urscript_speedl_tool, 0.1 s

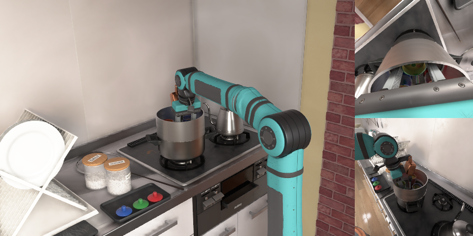R 2 663 1579, -8 98 18, -92 0 -39, 56. Camera 1711, -2 37 93, 100 5 0

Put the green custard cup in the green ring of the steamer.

speedl(in_tool([0.000, 0.000, 0.000, 0.00, 0.00, 0.00]), a=5)
rq_move(153)
